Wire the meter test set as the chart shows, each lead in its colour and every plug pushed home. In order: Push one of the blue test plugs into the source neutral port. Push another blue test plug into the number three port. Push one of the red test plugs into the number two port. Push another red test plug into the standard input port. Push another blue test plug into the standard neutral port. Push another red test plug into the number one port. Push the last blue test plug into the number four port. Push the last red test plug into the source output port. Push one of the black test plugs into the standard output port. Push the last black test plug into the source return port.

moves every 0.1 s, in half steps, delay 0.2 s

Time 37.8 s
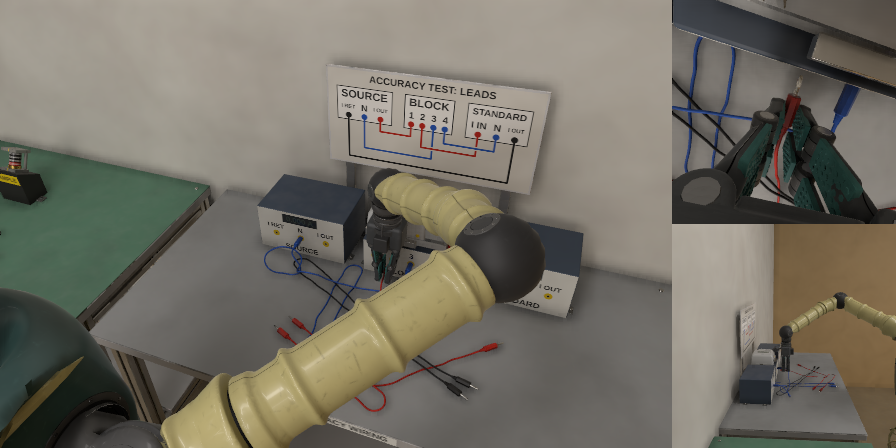C537 R520722500499600500593500463011e548620391

R502502506
hold
hold
R501500507
R504498515
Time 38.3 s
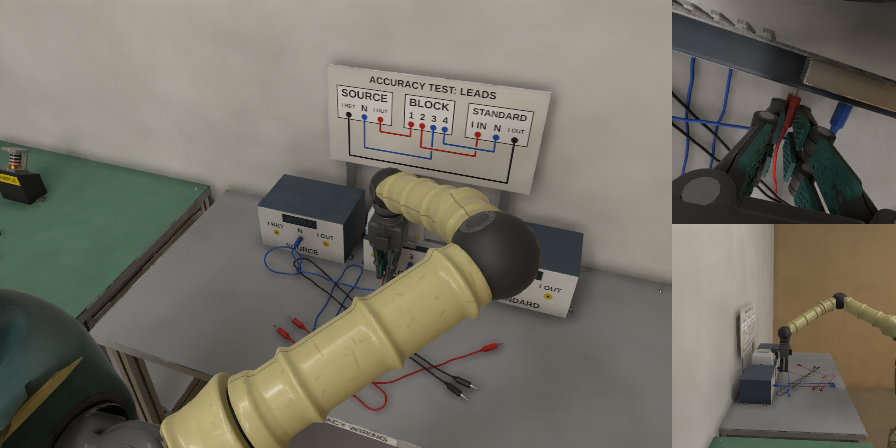C537 R521723502500600500593500463011e547620393

R505498519
R505500519e497508512
R506500518e499510508
R508500519
hold
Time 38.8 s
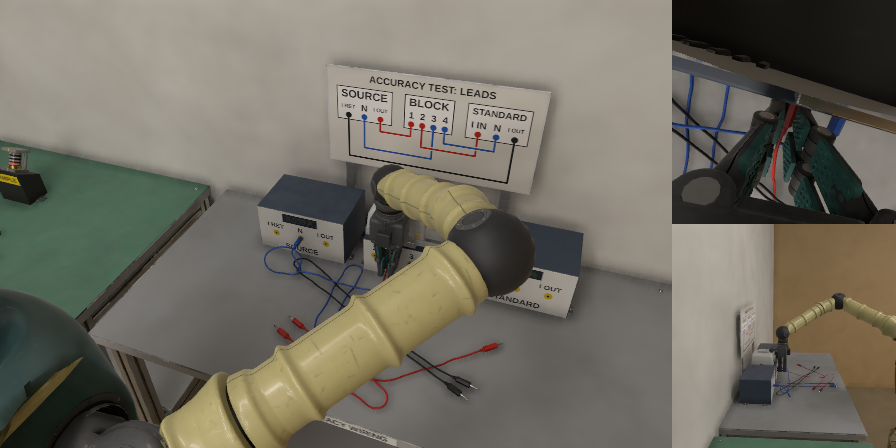C537 R522723505500600499593500463011e546622396

hold
R501500507
R500500503
hold
hold
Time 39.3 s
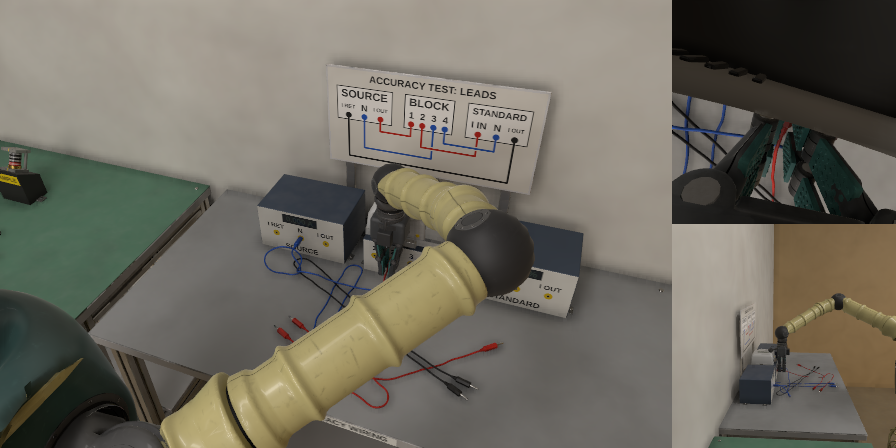C537 R522723505500600500593500463011e546621396

R498500501500500500500
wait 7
R500500500500500500523
hold
hold
hold
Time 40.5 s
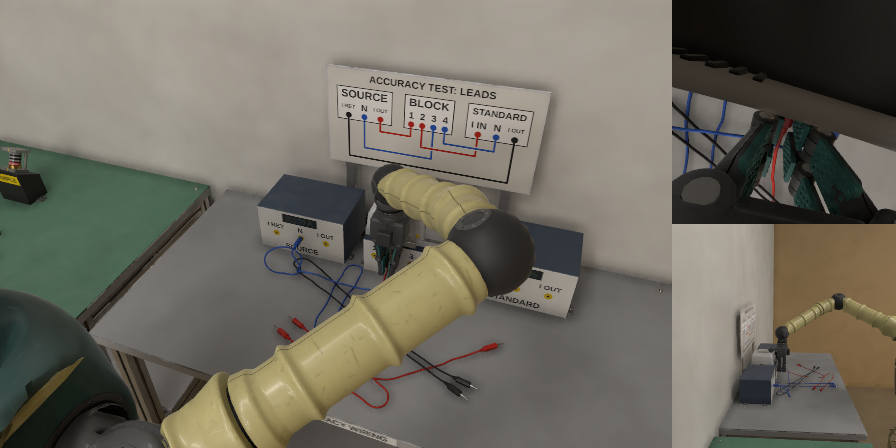C537 R522723505500600500593500463019e546621396

hold
hold
R497498500
R497492500
R498484497
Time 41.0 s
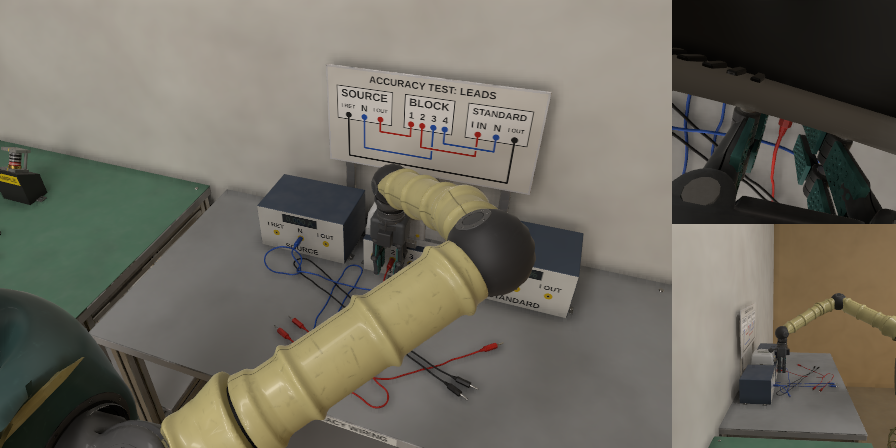C537 R522723505500600500593500463034e546621396

R500474487500502500500
R506466475500508500500
R521462458500514500500
R537464440500522500500e524488430
R556476425500530500500e531498414
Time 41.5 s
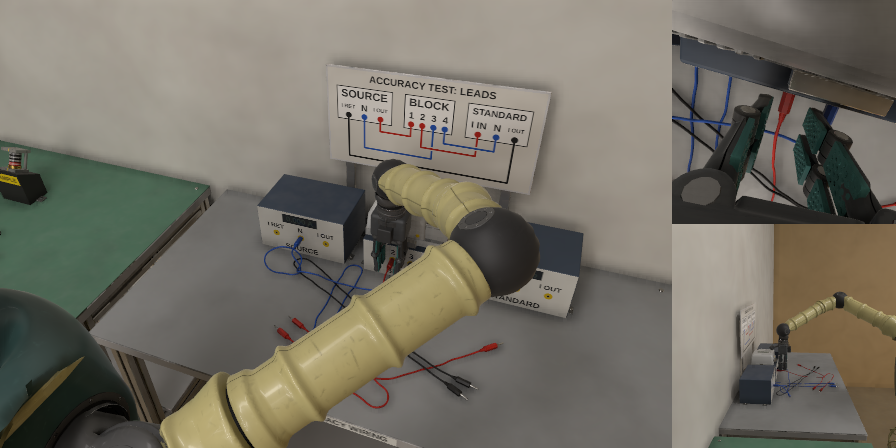C537 R522718502500600500592500461034e547618392

R572488417500536500500e531502407
R581496413498538501500e530508402
R585502410497540500500e529516401
R586506409499542498500e524520402
R586508409499542498500e522526401
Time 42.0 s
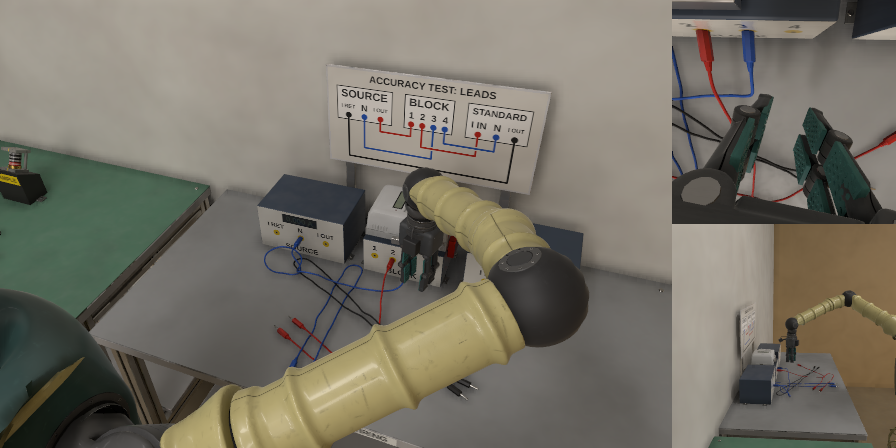C537 R541713480499600501574501433034e556619363

R583514414497538500500e518530410
R575526423497534500500e515534422
R560540437499528498500
R544546453499522498500
R529546469499514498500
